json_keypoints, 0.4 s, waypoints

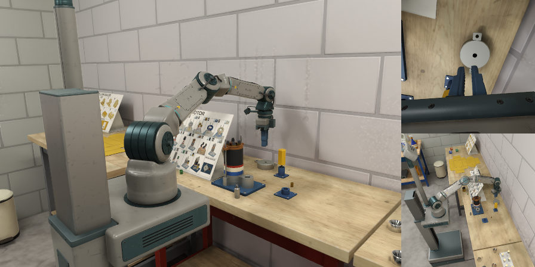R 742 115 121, -1 -1 -100, 95 32 -1, 11. Base. Camera -403 -743 500, 65 73 -22, 74 -67 -3
{"arm": {"points": [742.7, 116.7, 240.7, 727.4, 110.5, 120.8, 756.6, 120.4, 120.5]}, "base": [0.0, 0.0, 0.000]}

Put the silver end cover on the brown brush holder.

{"arm": {"points": [758.3, 118.7, 181.5, 743.3, 114.4, 61.5, 772.8, 123.2, 61.5]}}
